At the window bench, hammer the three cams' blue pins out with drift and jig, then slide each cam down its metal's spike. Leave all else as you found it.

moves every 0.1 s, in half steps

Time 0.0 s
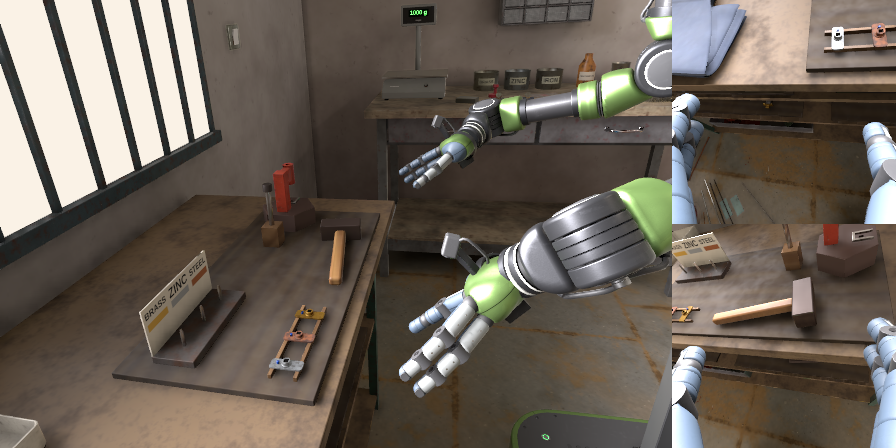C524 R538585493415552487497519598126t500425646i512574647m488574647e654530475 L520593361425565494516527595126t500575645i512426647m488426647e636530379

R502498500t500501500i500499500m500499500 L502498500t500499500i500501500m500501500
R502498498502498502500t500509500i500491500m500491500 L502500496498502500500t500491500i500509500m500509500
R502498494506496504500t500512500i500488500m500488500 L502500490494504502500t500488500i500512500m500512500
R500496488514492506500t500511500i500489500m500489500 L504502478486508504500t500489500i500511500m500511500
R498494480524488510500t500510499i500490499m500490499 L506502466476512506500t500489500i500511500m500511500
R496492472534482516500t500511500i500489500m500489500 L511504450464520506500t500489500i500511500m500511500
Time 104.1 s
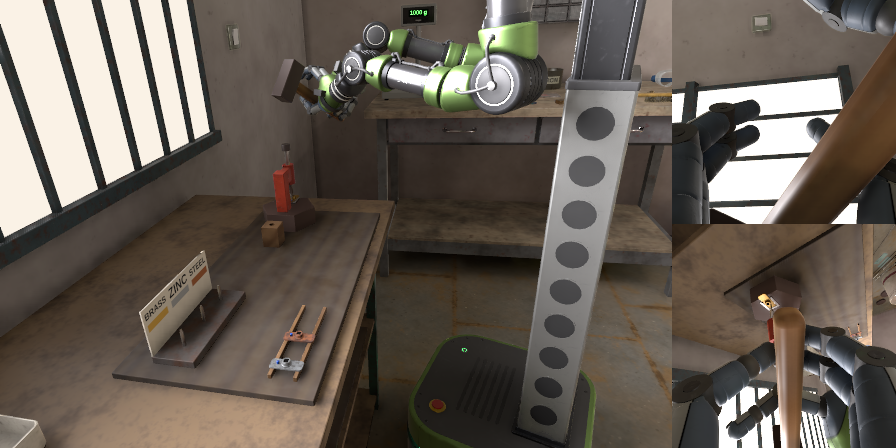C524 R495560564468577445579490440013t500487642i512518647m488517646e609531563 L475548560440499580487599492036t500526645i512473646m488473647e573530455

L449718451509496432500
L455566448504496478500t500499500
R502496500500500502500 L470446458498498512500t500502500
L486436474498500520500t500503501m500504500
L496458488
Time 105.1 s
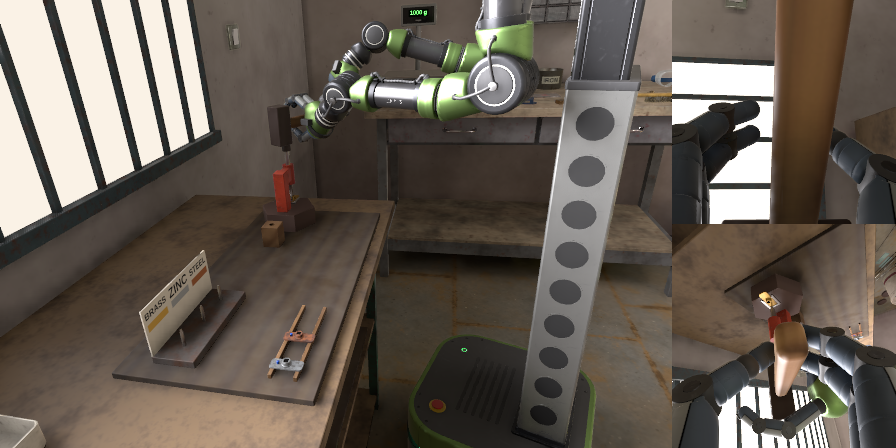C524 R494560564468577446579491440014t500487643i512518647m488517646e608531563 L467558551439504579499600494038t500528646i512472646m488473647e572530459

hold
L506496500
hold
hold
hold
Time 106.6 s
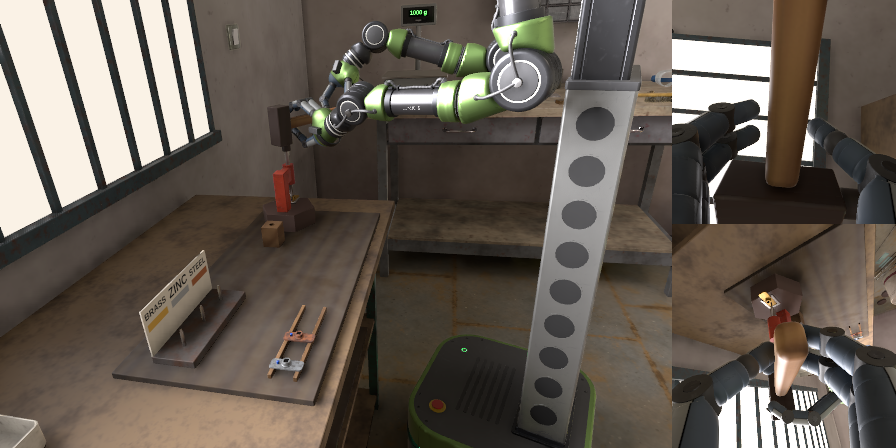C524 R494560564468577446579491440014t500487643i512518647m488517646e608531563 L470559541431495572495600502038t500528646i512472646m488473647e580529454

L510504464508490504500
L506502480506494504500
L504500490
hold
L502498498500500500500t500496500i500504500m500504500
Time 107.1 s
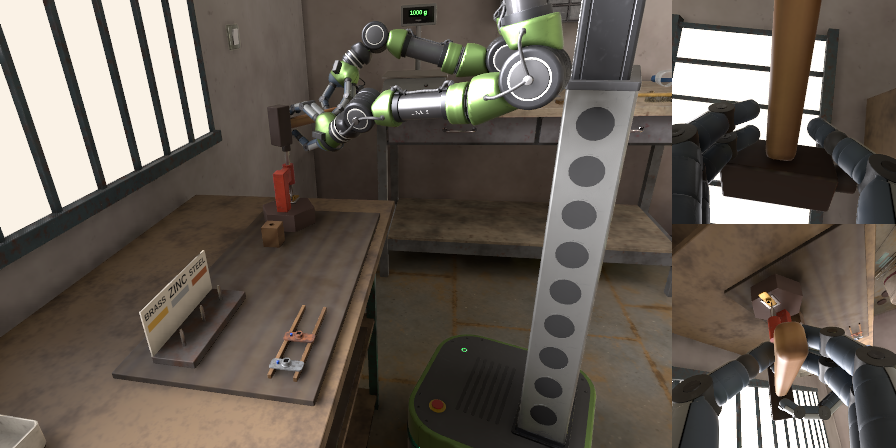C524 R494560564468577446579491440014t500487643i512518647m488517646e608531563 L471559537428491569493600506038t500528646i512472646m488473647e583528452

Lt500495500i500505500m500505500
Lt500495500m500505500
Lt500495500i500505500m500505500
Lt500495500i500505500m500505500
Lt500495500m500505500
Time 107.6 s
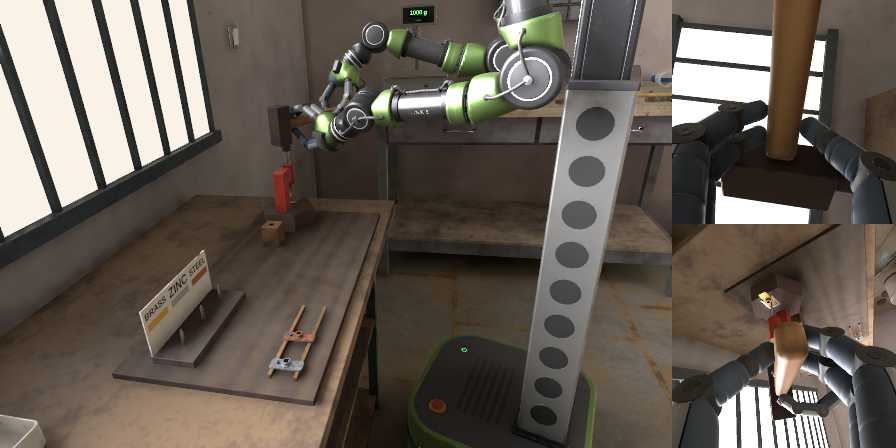C524 R494560564468577446579491440014t500487643i512518647m488517646e608531563 L471559537428492569494600505024t500521646i512480646m488480647e583528452

Lt500499500i500505500m500501500
Lt500494498i500504499m500505498
Lt500481492i500513495m500515494
Lt500470484i500522490m500523490
Rt500521489i500481492m500482492 Lt500468482i500524489m500526489
Rt500507497i500493498m500493498
Rt500499500i500501500m500501500
Rt500498500i500502500m500502500 Lt500470484
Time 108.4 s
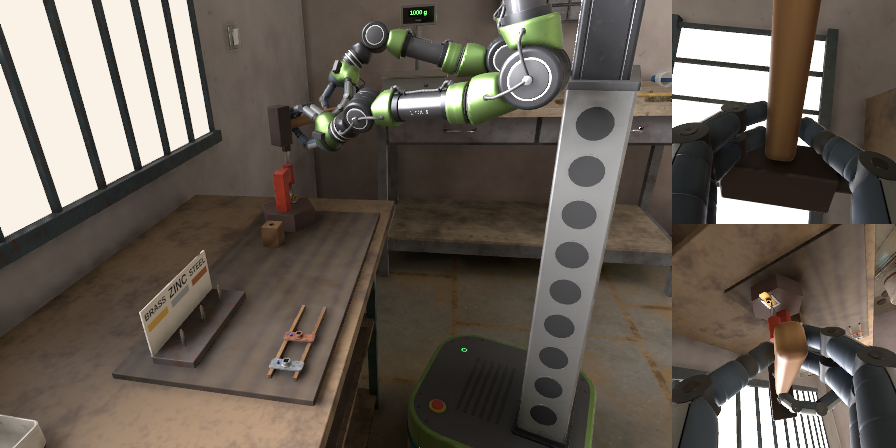C524 R494560564468577446579491440016t500485643i512519647m488518647e608531563 L471560537428492569494600505019t500518644i512482646m488481646e583528452

Rt500497500i500503500m500503500 Li500524489
Rt500496500i500504500m500503500
Rt500491501i500507499m500507499
Rt500492502i500505500m500506500
Rt500493502i500503500m500504500
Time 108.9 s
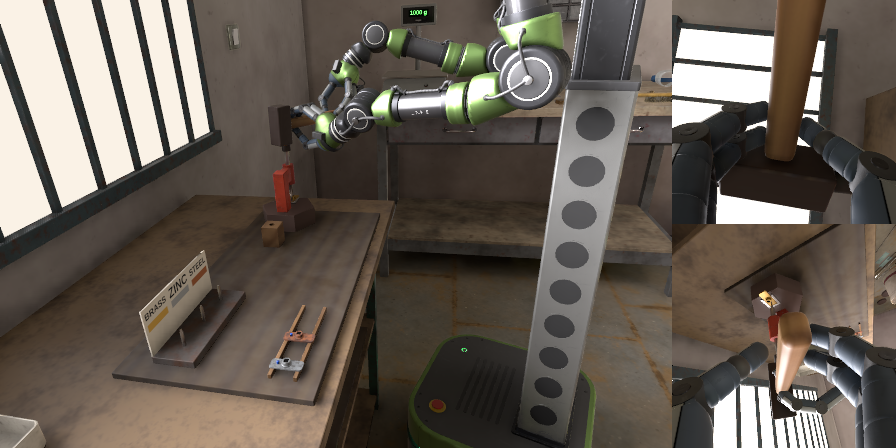C524 R494560564468577445579491440031t500477644i512525647m488524646e608531563 L471560537429492569493600505019t500518644i512482646m488481646e583528452

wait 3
Rt500499500
hold
L502496500
hold
hold
R504498500 L502494498502498500500
R504496500500504500500 L504494498502494500500
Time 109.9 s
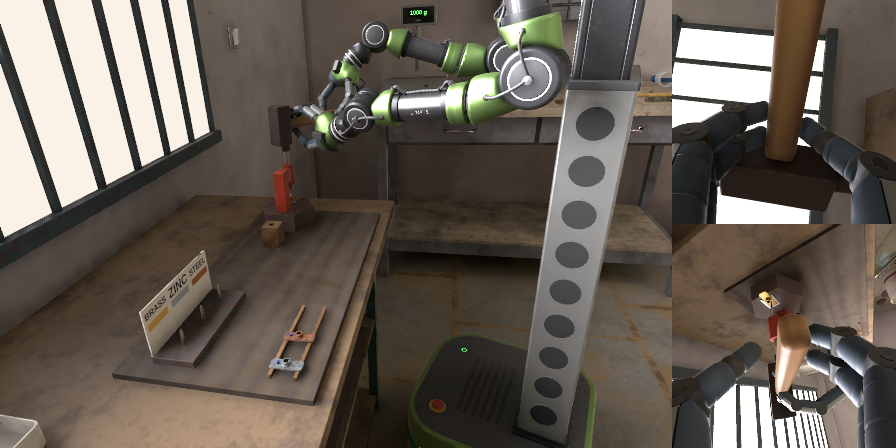C524 R494560564468577445579491440036t500473645i512526647m488526647e609531563 L471560537428492569493600505019t500518644i512482646m488482646e583528452

R506494500502508502500 L506494496504492500500
R508492500502512502500 L506496496504492500500
R508492500502512502500
R506494500500510502500 L504496498502496500500
hold
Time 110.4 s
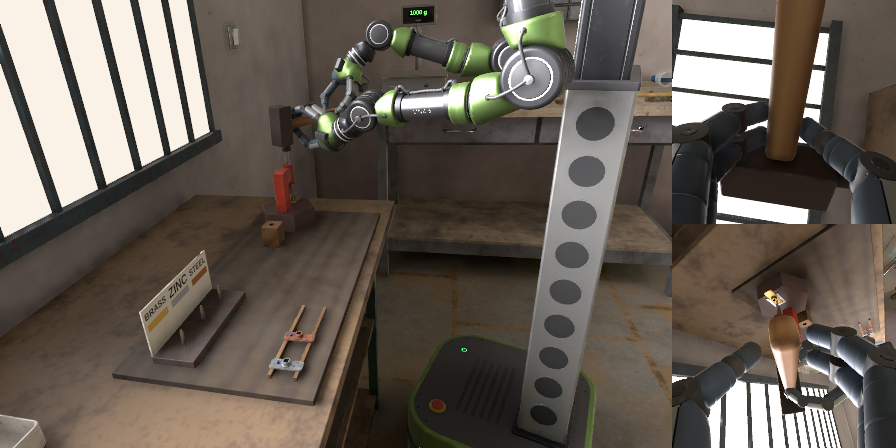C524 R495559564463577449575492434036t500473645i512526647m488526647e611531563 L471559536425490566493600506019t500519644i512482645m488482646e584527451

R504498500
hold
Rt500503500i500495500m500496500
Rt500511500i500487500m500488500
Rt500511500
Rt500503499i500497499m500497499
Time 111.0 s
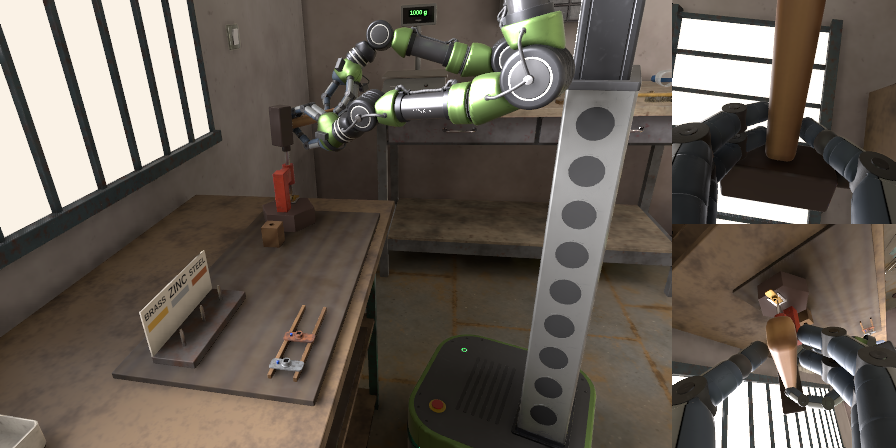C524 R495559564463577449574492434020t500481645i512517647m488518647e612531563 L471559537425491565493600506019t500519644i512482645m488482646e584527451

Rt500512495i500490496m500490496
Rt500522489i500483492m500482492
Rt500528485i500477489m500476490
Rt500528485i500477489m500476489
Ri500477489
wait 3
Lt500476489i500518493m500520492
Lt500492497i500506498m500507498
Lt500501500i500499500m500499500
Lt500502500i500498500m500498500
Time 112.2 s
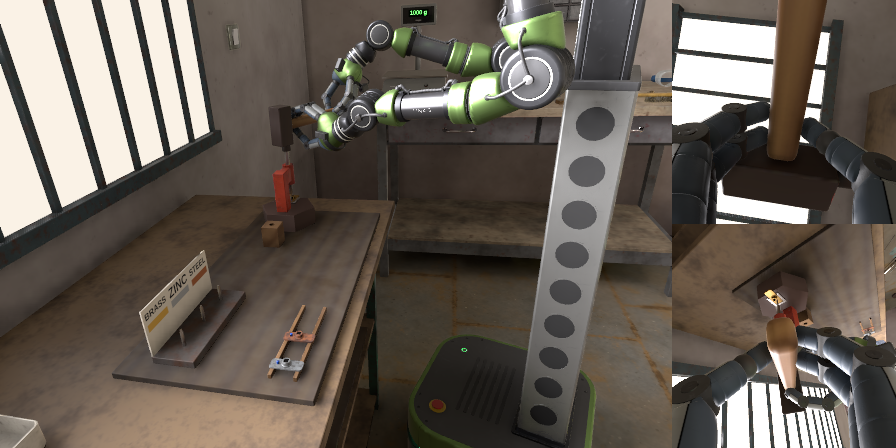C524 R495559564463577449574492434014t500484643i512515645m488516646e611531563 L471559537425490565493600507023t500521645i512482646m488481646e584527451

Lt500502500i500496500m500496500
Lt500502500i500495500m500495500
R502498500 Lt500505500i500494500m500493500
Lt500506500i500495501
hold
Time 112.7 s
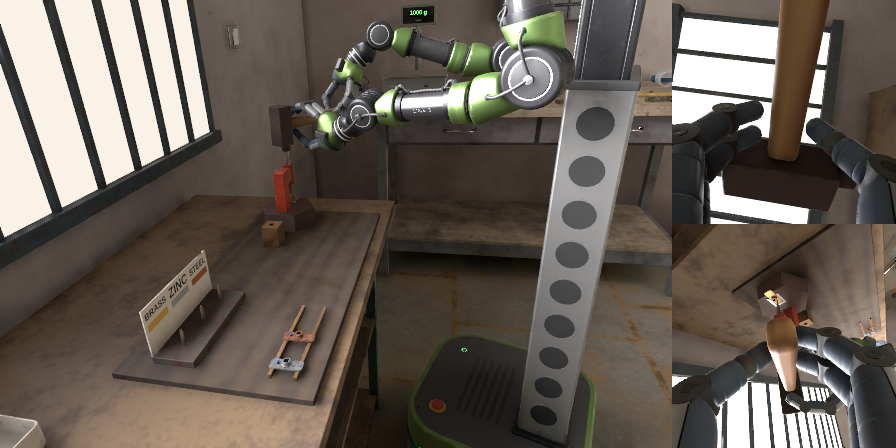C524 R495559564463577449574492434014t500484643i512515645m488516646e611531563 L471559537425490565493600507036t500528645i512475646m488474646e583527451

Lt500502500
Li500499500
R500496500500492498500 L502498508498502498500i500499500
R500496502500484498500 L504498520494506498500
R498496502500484498500 L506494538492510496500
R500498502 L507494550490514496500
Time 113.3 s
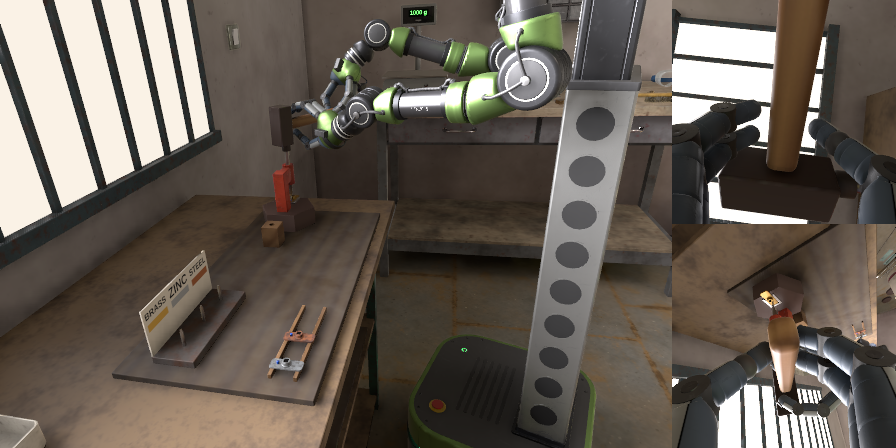C524 R495559564467578446578491439014t500485643i512515646m488515646e609531563 L472559540427493567494600504038t500529645i512474646m488473646e582528451

Rt500526486i500475488 L507492558490516496500
L507492560488516496500
L509492560488516496500
L507492560488516496500
L507494552490514496500
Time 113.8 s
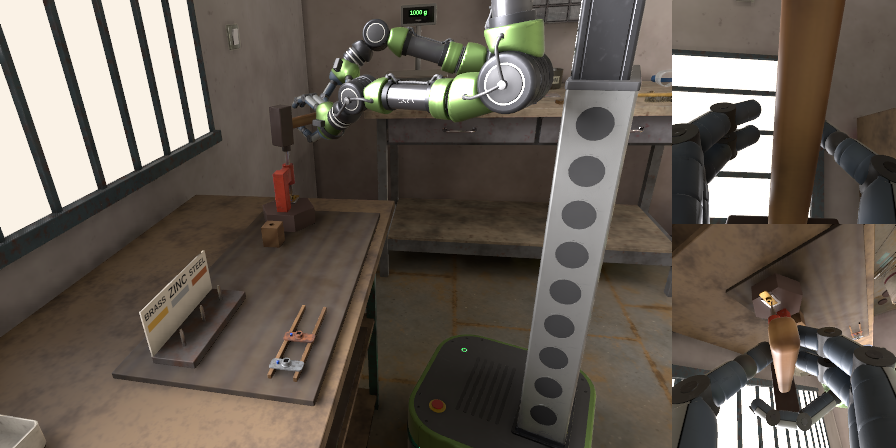C524 R494559564467578446579491439014t500485643i512515646m488515646e609531563 L473558552434501576498600497038t500529645i512473646m488473646e575530455

L504484538492512500500
L488436504494508516500
L478378478494506534500
L502342492492504546500
R506504498 L530332526496504548500t500494500
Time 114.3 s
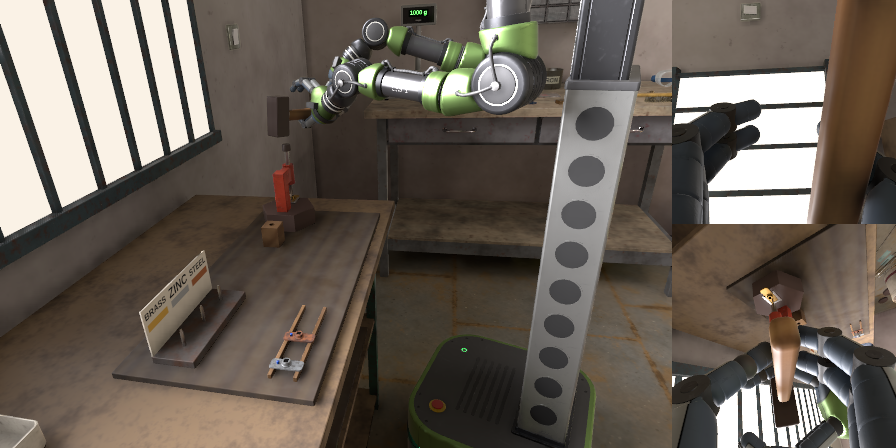C524 R493558564467577446579491439014t500485643i512516646m488515645e608531563 L471545555439497579485598492046t500537645i512473646m488473646e574530455

R508506498 L544404542496502526500t500490500
Rt500525488i500473486 L536510534500500494500t500489500
L500648508504498454500t500490500
L468756480509496422500
L456716460509496434500
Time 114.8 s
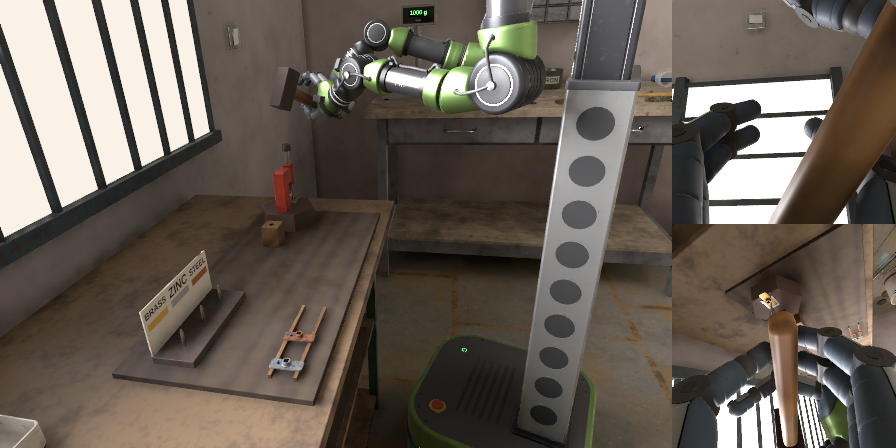C524 R495559565468577446579491440014t500484643i512515645m488515646e609531563 L475552560440501580492599493034t500524646i512473646m488473646e572530457

L464572456502496476500t500502500
L480458468498498508500t500504500
L496444482496500514500t500504500
L502468492t500503500
L502490498
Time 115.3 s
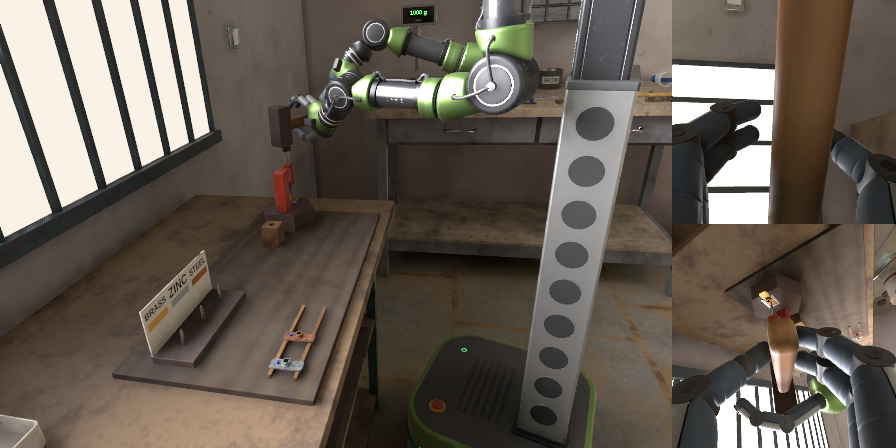C524 R494559564468578446579491440014t500484644i512514645m488514646e609531563 L470558553439505579500600493037t500527646i512473647m488473646e572530458

hold
hold
hold
hold
hold
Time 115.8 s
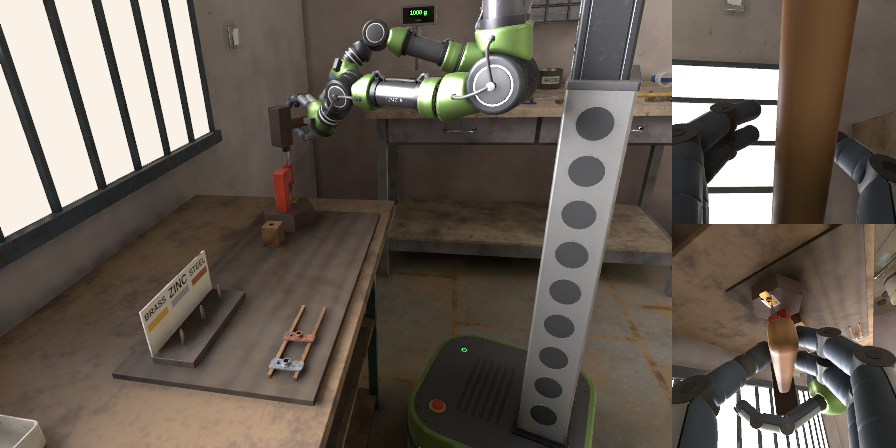C524 R494559564468578446579491440014t500484644i512514645m488514646e609531563 L469558553439505579500600493038t500528646i512473647m488473646e572530458

L504500498
hold
hold
hold
L502498500
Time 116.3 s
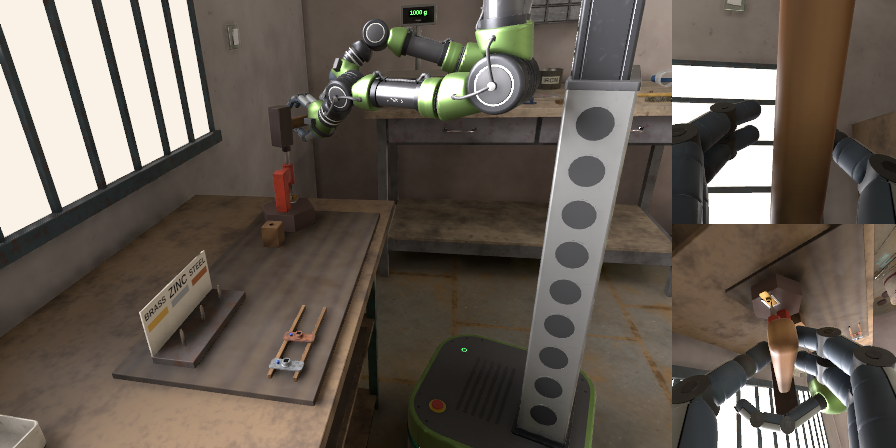C524 R494559564468578446579491440014t500484644i512514645m488514646e609531563 L469559553439505579500600493038t500528646i512473646m488473646e572530458

hold
hold
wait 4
L502434496498500520500
R502496500500498500500 L506372498496502540500
L530332522493504552500
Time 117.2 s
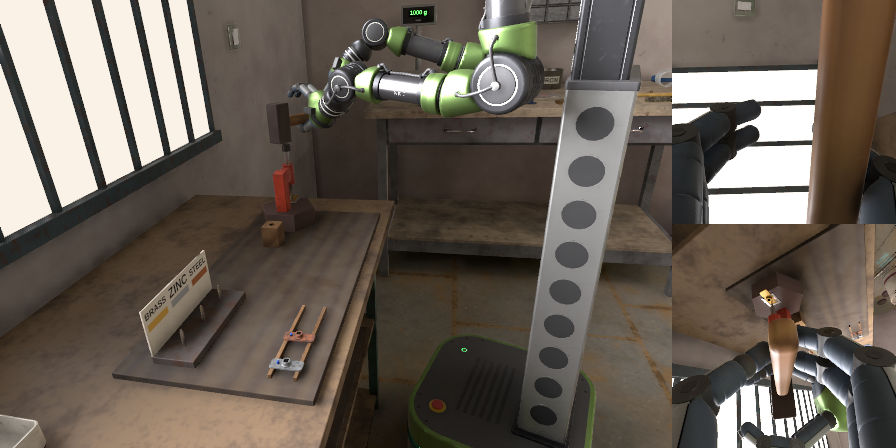C524 R494558564468578446579491440014t500484644i512514645m488514645e608531563 L470548553439499579488599492044t500534646i512473647m488473646e573530457

L549332549495504550500t500496500
L553406555496502524500t500492499
L538510540500498494500t500490499
L502648508504496454500t500491499
L468756478509496422500t500493499
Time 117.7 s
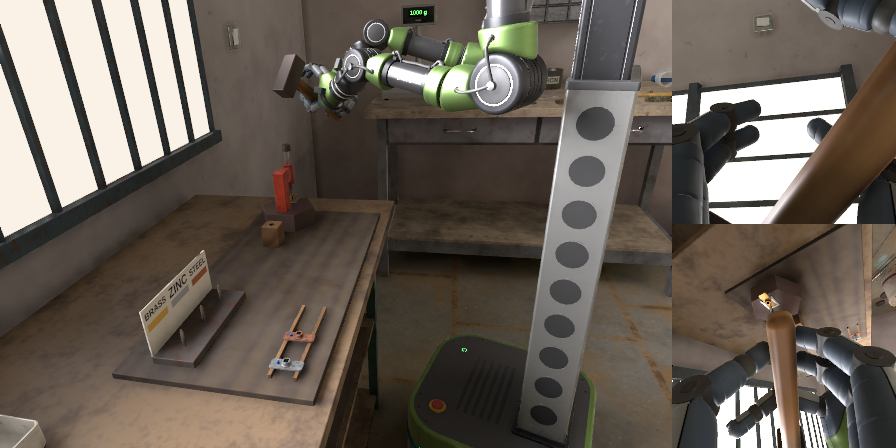C524 R495559565468578446580491440014t500483644i512514645m488514645e609531563 L476546560440498580485599491036t500526645i512473647m488473646e572530455

L456712462509496434500
L466566460504496478500t500501500
Rt500528485i500476488 L482414470498498522500t500503501
L494342476494500546500t500504501
L514322500491504552500
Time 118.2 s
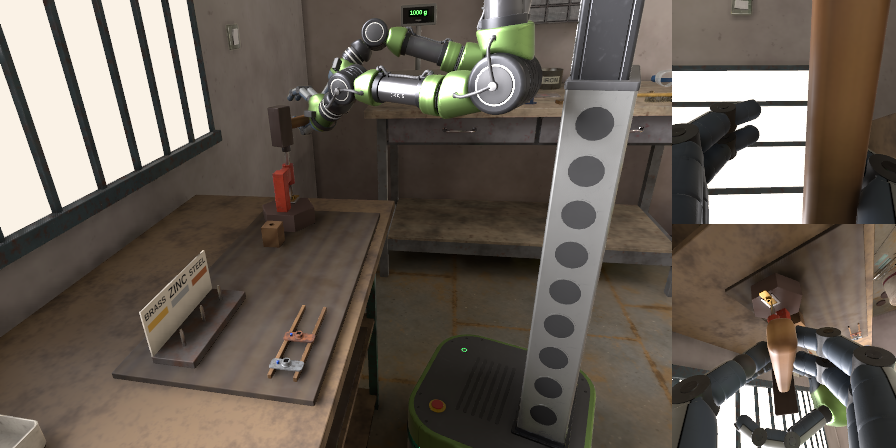C524 R494558564468578446580491440014t500483644i512514645m488513645e608531563 L470551553439501579491599491041t500531646i512473647m488473646e573530457

L542324534493504552500
Rt500527486m500480491 L551372553
L545464548500500506500t500491499
L516596520504498468500t500491499
L482718490507496434500t500492499
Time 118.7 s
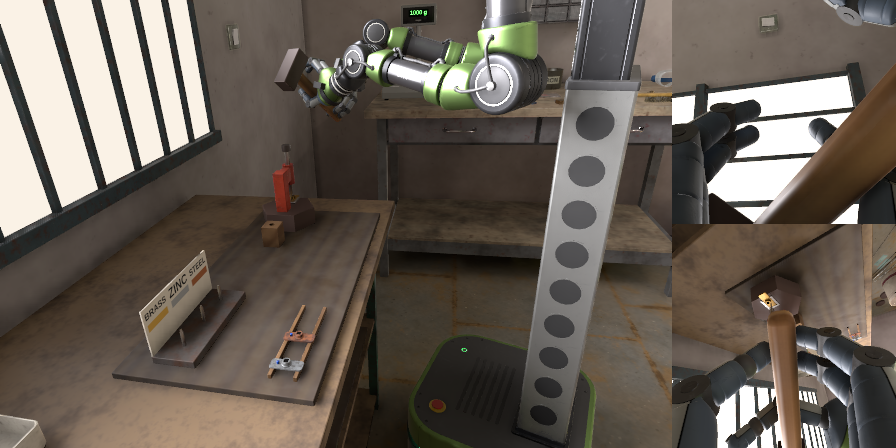C524 R495559565468578446580491440014t500484643i512515646m488514646e609531563 L476542561440496580482598491037t500527645i512473647m488473646e573530454

L458750464509496424500
L460632456504496458500t500499500
R502498500m500478489 L472494464500498498500t500502500
L490440478496498514500t500503500
hold
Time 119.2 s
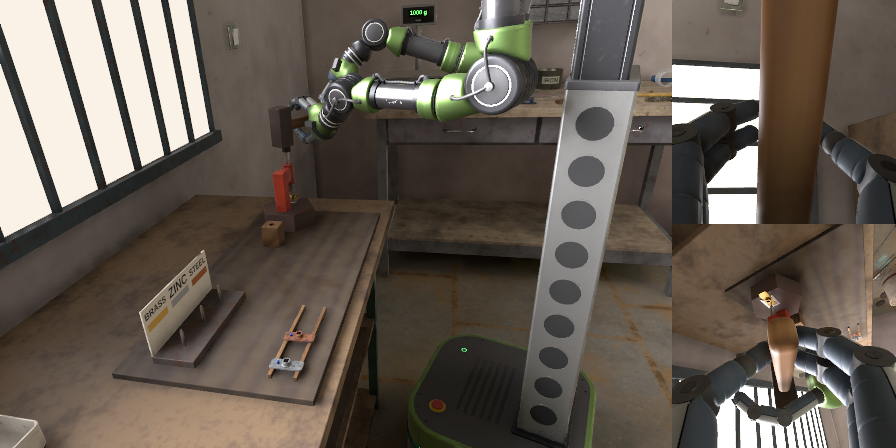C524 R494559564468578446580491440014t500484644i512514645m488515646e608531564 L470559554439506579501600493037t500527645i512473647m488473646e571530458

hold
L502494500500500502500
L500498500
hold
hold
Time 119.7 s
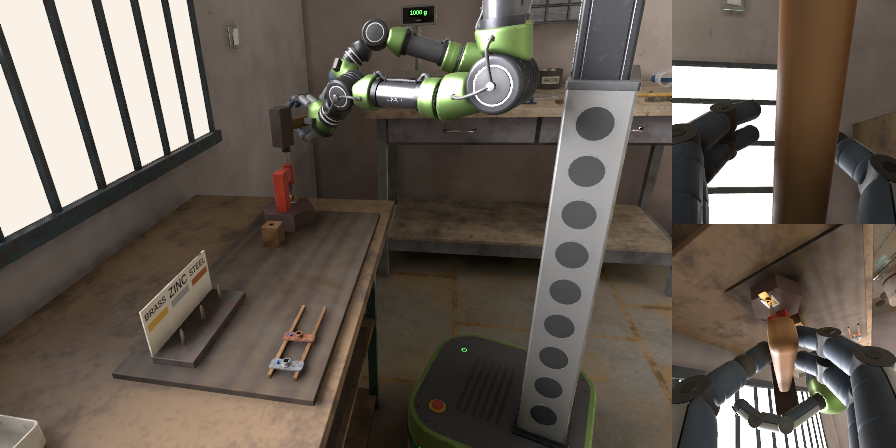C524 R494559564468578446580491440014t500484644i512514645m488515646e608531564 L469559554439505579500600493037t500528645i512473647m488473646e572530458

hold
L504498498
hold
hold
hold
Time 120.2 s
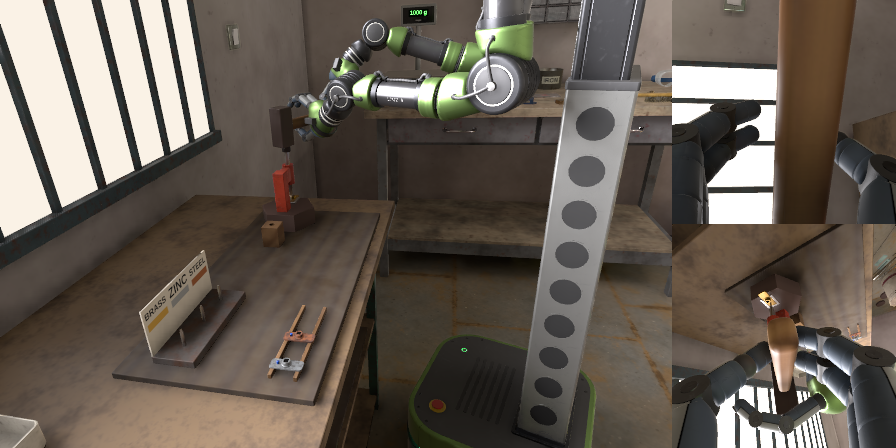C524 R494559564468578446580491440014t500484644i512514645m488515646e608531564 L470558554438505579500600493037t500528645i512473647m488473646e572530458

hold
R502498500498500500500 L504436498498502520500
L510374500496504538500
L530334520495504550500
L548332546498504548500t500497500
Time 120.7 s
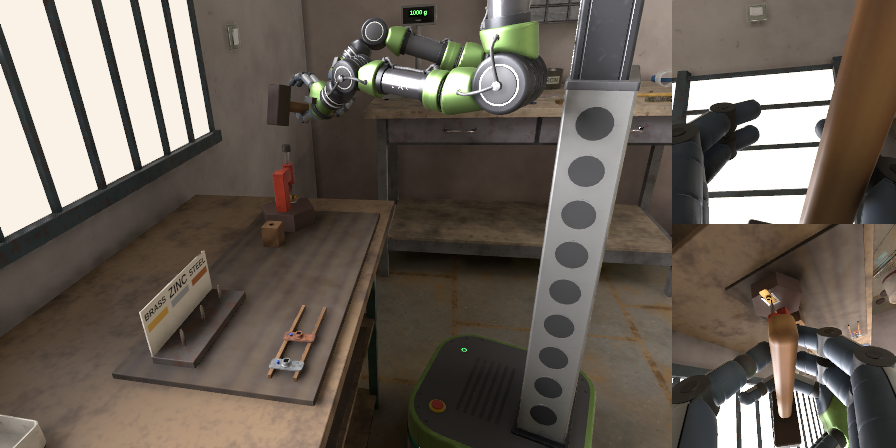C524 R494558565468577445580490440014t500484643i512515646m488514645e608531564 L472541555440495580480598491045t500535645i512473647m488473646e574530456

R506504496500500500500t500526487i500474486m500479490 L549406551498502524500t500492500
L536508538500500494500t500491500
L500646506504498454500t500491500
R498496496 L468752478509496424500
L456712462509494434500t500496500
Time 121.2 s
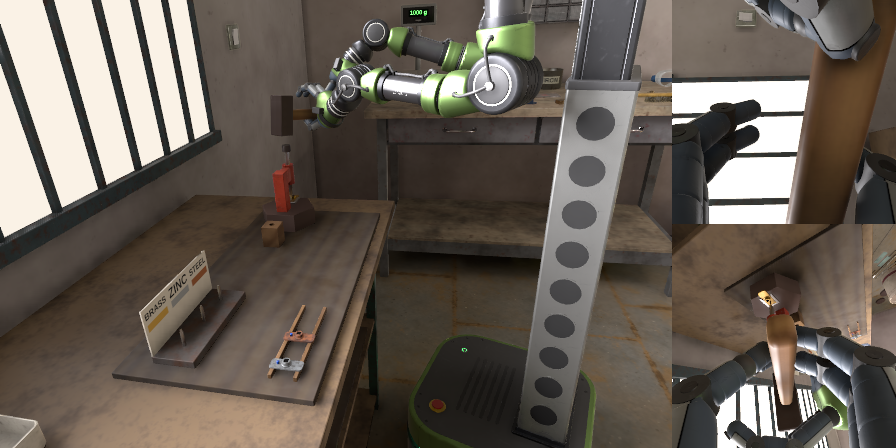C524 R494559564468577445580490440014t500483644i512514645m488515645e608531564 L473560559440504580499600494035t500525645i512473647m488473646e572530457

R500500498500500500500 L466566460504496478500t500501500
L484416472498498522500t500503500
L498344482494502546500t500504500
L518322504491504552500
L542322534493504552500
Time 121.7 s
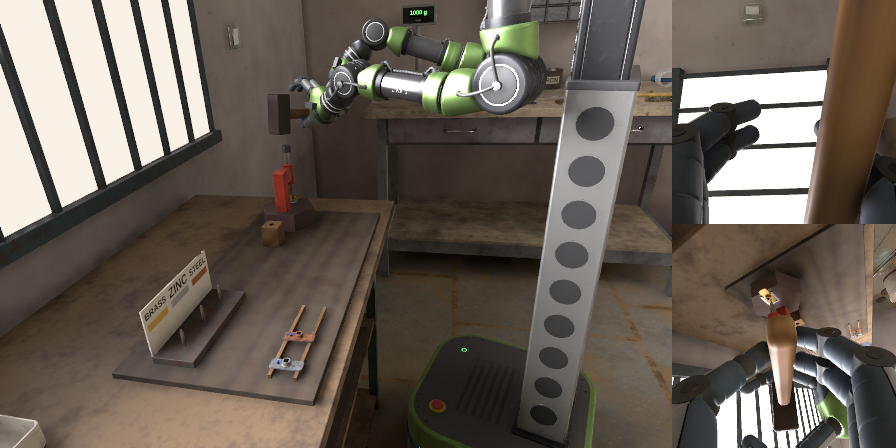C524 R494558565467577445579491440014t500483644i512514645m488513644e608531564 L471544554440496580483598492044t500535646i512473647m488473646e574530456

Ri500475488m500480492 L547370548t500494500
L542462544500500508500t500491499
L514594518504498470500t500491499
L480714490509496434500t500492499
L460748466509494424500
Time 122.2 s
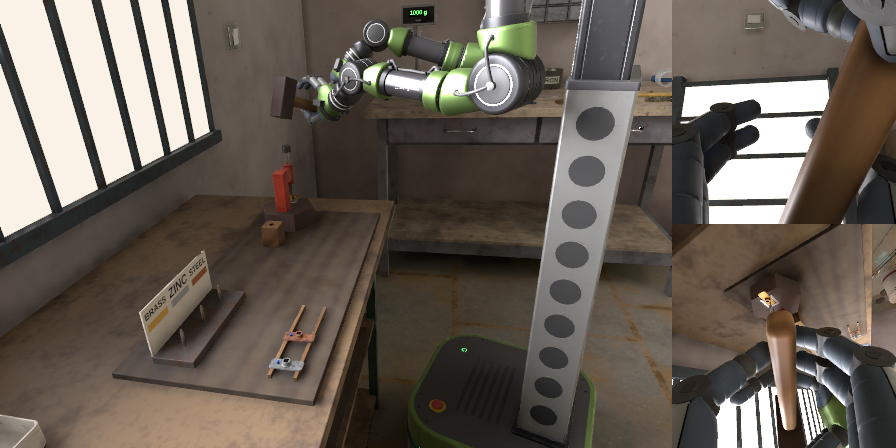C524 R494559565468577445579490440014t500483644i512514645m488514646e609531564 L474554559440501580493600493035t500525645i512473647m488473646e572530456

L460632458504496458500t500499500
Rm500477488 L472496464500498498500t500502500
L488438478498500514500t500503501
L500454490498500512500
Lt500502500
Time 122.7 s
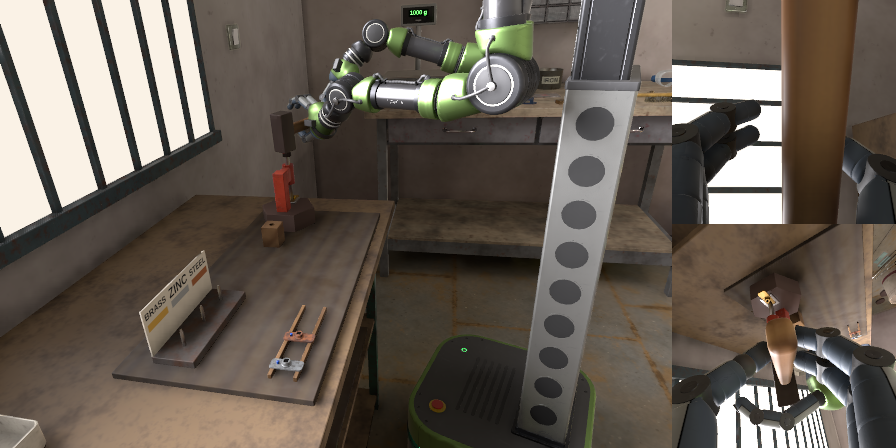C524 R494559564468577445580490440014t500483644i512514645m488514646e608531564 L470559554439504579499600494037t500527646i512473647m488473646e572530458

Lt500501500
hold
hold
hold
L504500492502496500500
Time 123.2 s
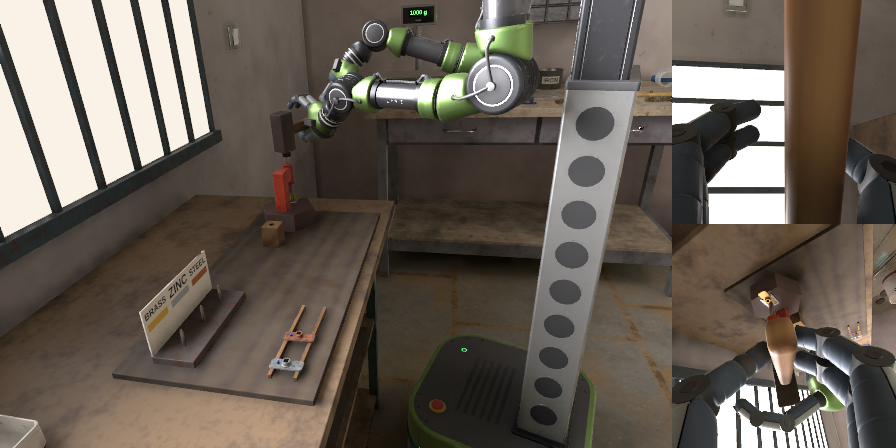C524 R494559564468577445580490440014t500483644i512514645m488514646e608531564 L469559554439504579499600494038t500528645i512473647m488473646e572530458

L506502482504494502500
L508506468508488502500
L510508456512484504500
L511510448514482504500
L513510444516480504500
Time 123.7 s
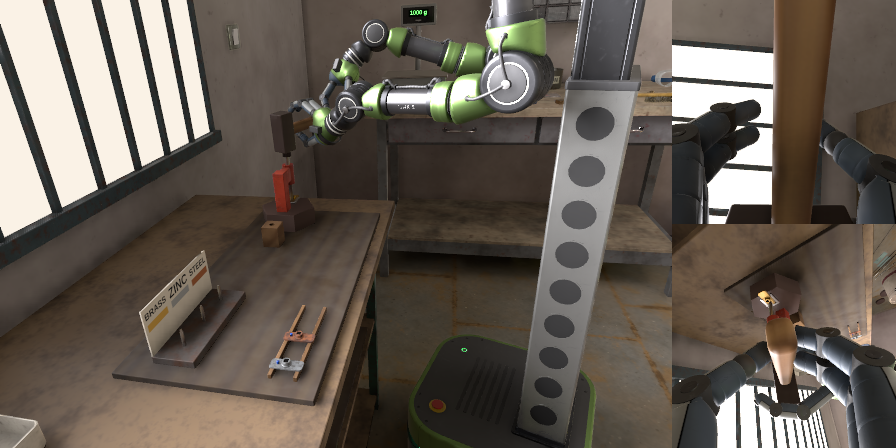C524 R494559564468577445580490440014t500483644i512514645m488514646e608531564 L471560546432497573497600501038t500528645i512473647m488473646e577529455

L513510444516480504500
L513510446516480504500
L508508456512484504500
L506506468510488502500
L504502482
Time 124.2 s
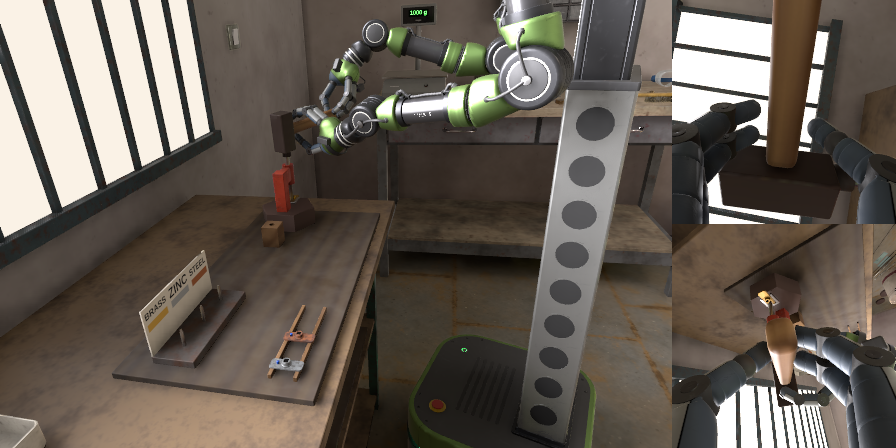C524 R494559564468577445580490440014t500483644i512514645m488514646e608531564 L472562537424489564495599510038t500528645i512473647m488473646e583527451

hold
hold
Lt500496500i500504500m500504500
Lt500495500i500505500
Lt500495500m500504500
Lt500495500i500505500m500504500
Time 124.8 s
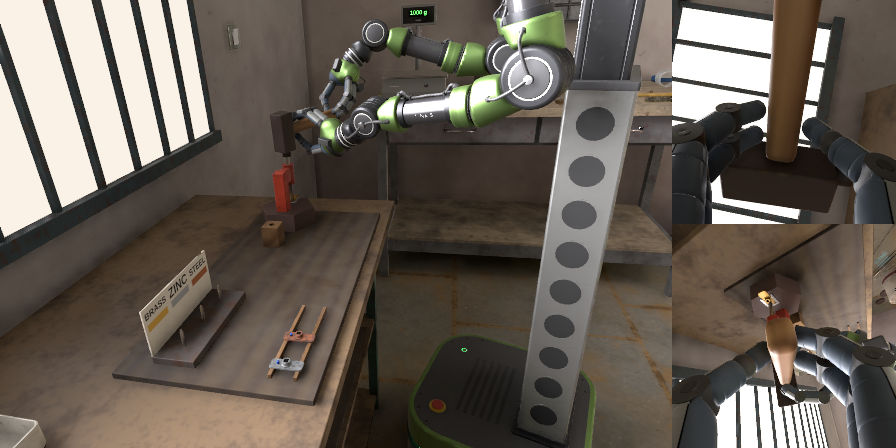C524 R494559564468577445580490440014t500483644i512514645m488514646e608531564 L472562536423489563495599511029t500523645i512478646m488477646e583527450

Lt500495500i500505500m500504500
Lt500495500i500505500m500504500
Lt500501500i500502500m500504500
Lt500501500i500499500m500504500
Lt500492497i500506498m500504499
Lt500479491i500515494m500512495
Lt500469484i500524490m500521491
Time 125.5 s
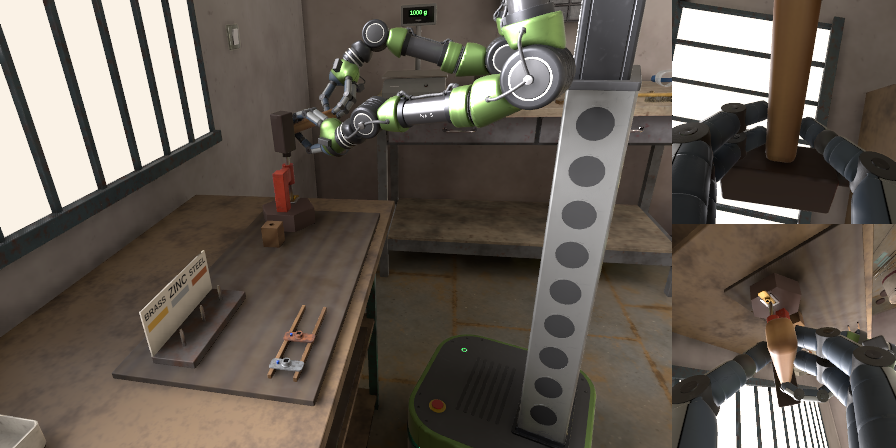C524 R494559564468577445580490440014t500483644i512514645m488515646e608531564 L472562536423489563495599511020t500519645i512481646m488481646e583527450

Lt500468482i500526488m500524489
Rt500521491i500482492m500482492 Lt500469484i500526489
Rt500507498i500493498m500494498
Rt500499500i500501500m500501500
Rt500498500i500502500m500502500
Rt500497500i500503500m500503500
Rt500497500i500503500m500503500
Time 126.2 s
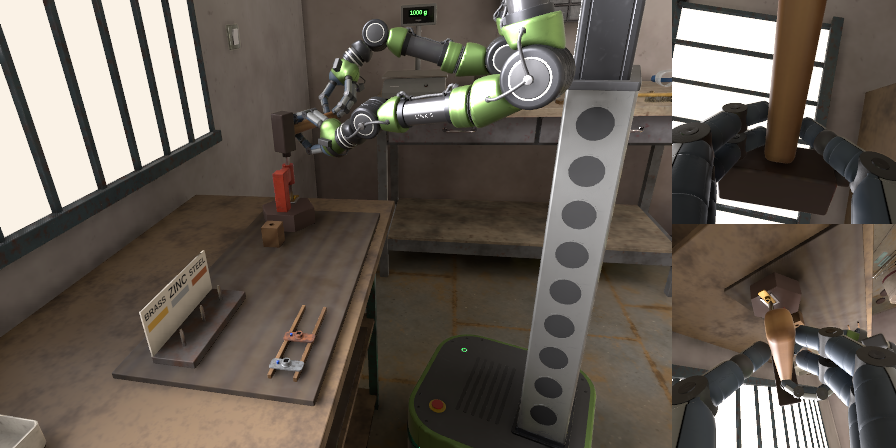C524 R494559564468577445580490440019t500480644i512516646m488517646e608531564 L472563536423489563495599510019t500518644i512482646m488481646e583527450

Rm500503500
Rt500500499
Rt500499500i500503500m500503500
Ri500504500m500503500
R504498500t500498501i500504501m500503500
R508490504t500498501
R512476508 L502494500
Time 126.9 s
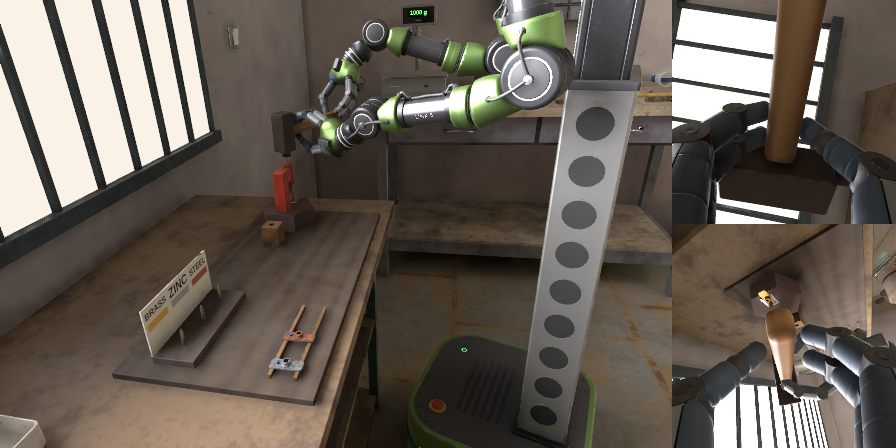C524 R494558565468577445580490440028t500477645i512522646m488522646e608531564 L472563536423489563494599510019t500519644i512482646m488482646e583527450

R518458516 L502484498
R524442522 L500474498500502498500
R522434520 L492470494494510496500
R514436510 L482470492490520492500
R496450490 L478472488484530488500i500523490m500521491
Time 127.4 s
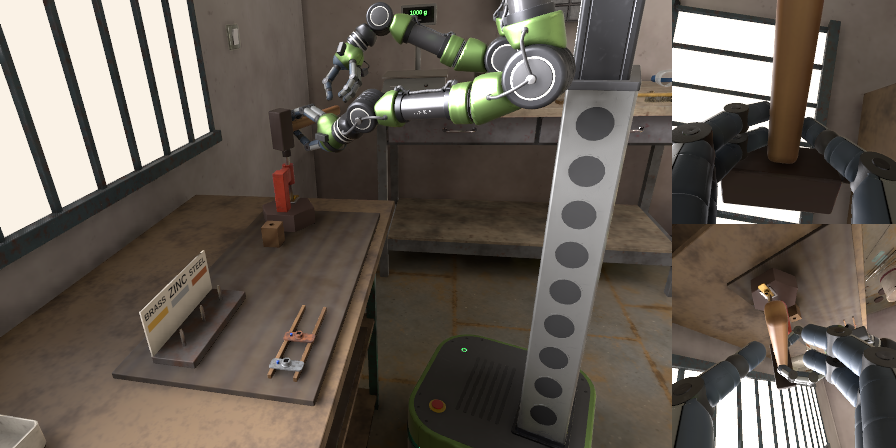C524 R498548568468577445579490440029t500477645i512523647m488523646e608531564 L471560535426493567498600507019t500520645i512483646m488483645e584527452

R480468474 L476476486482536486500
R468482464 L480482482480540484500
R466492460 L484488478480542486500
R466496458 L490490476478542486500
R466498458 L496492474478540488500
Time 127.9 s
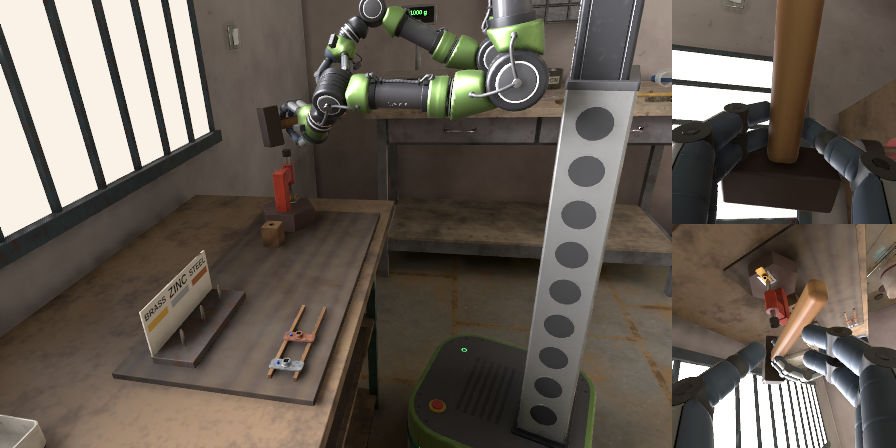C524 R491543562468577445579490440029t500477645i512523647m488523646e602530565 L467558532448511585509599492019t500520645i512483646m488483645e577530461

R468498458 L502494474476540490500
R468500460500502500500 L506498472476540492500
R468504460502504500500 L510502472474540494500
R466508458504508500500 L514504472474540494500
R464516456506514498500 L518506470474540496500
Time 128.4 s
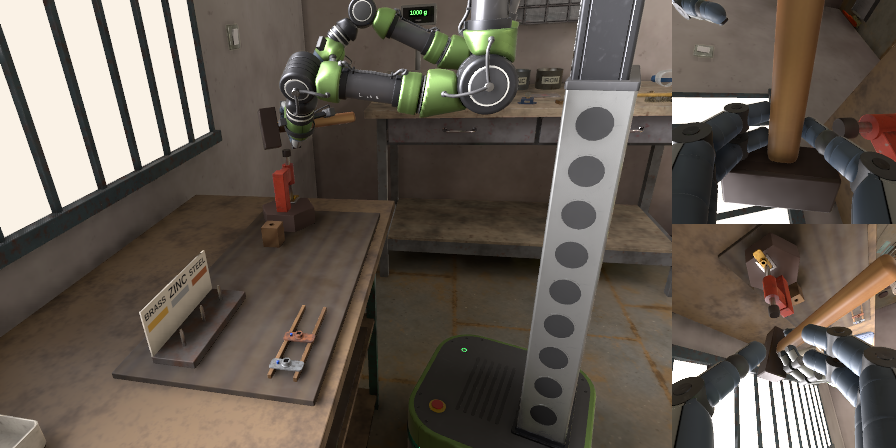C524 R484544553467578446578491439029t500477645i512523647m488523646e597529563 L468559526476530592510595472019t500520645i512483646m488483645e565531465

R463526452508520496500 L520506470474542496500
R463536450510526494500 L524508468476542498500
R463544450512530492500 L526510468476542500500
R465550452514534492500 L530512468476542502500
R465552452516534492500 L530514466476542504500
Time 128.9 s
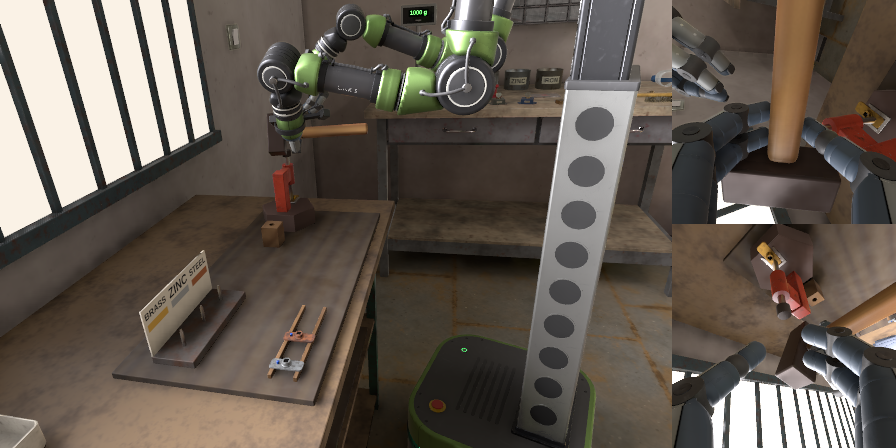C524 R475553543463583459565492425029t500477645i512523647m488523646e591527559 L473562520504547588500588453019t500520645i512483646m488483645e556531467

R464552454516534492500 L532516466476542504500
R462550454516534492500 L534518466476540506500
R464550454514534492500 L536520466476542508500
R468546456514532492500 L536520468478542510500
R476538464510526494500m500504501 L536520468480544510500t500466482m500518492
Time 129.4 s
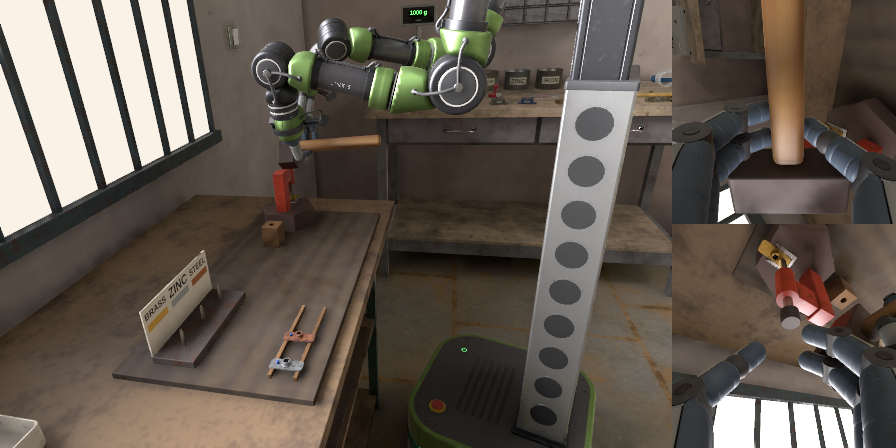C524 R466564534460589478544498410027t500477645i512522646m488520645e580523551 L480568512527562574481579441020t500522646i512483646m488487644e554531467

R482526474508518496500m500505502 L536520468482544512500m500514494
R492516486i500503501 L536522468482544512500t500464481i500524489m500516493
R498508492502506498500i500504501 L536524470482546514500
Ri500506501m500501500 L534528468484546516500
Ri500503500m500499499 L534532466484544518500m500519491
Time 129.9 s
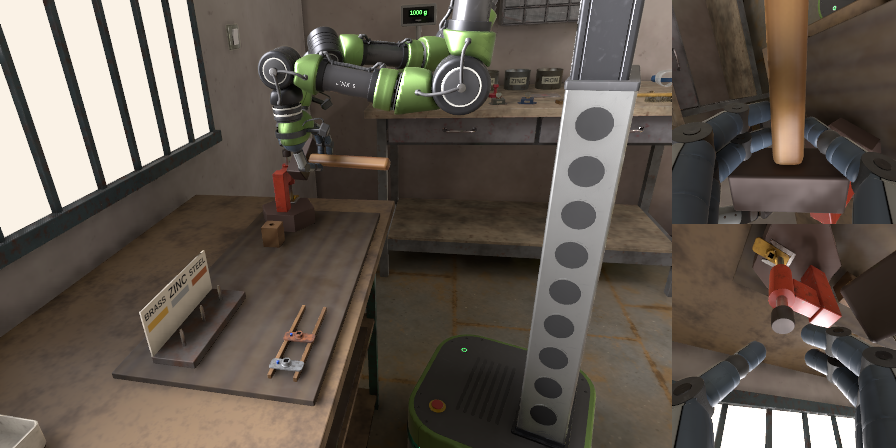C524 R464568530461591485536500407030t500477645i512523647m488524647e575520548 L488575505542573554456568442020t500522645i512483646m488486645e556531467

Ri500501500 L530534466486544518500
Ri500499500 L530538466486544518500
L526540466486544518500
L524540466488542518500
L522540468490542518500
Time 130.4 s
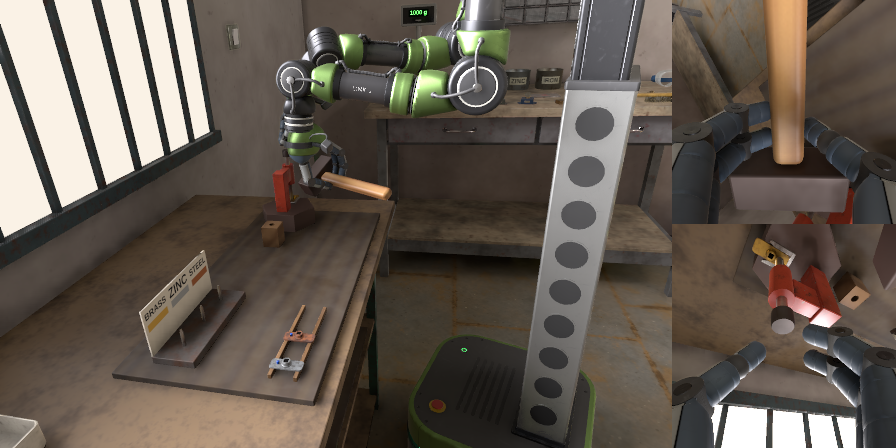C524 R464568530461591485536500407030t500477645i512523647m488523646e575520548 L493584497546583531431555454020t500522645i512483646m488486645e564531465

L520542468492542518500
L516544470492544520500
L512544468492544520500
L506546470494544520500
L504548470496544520500
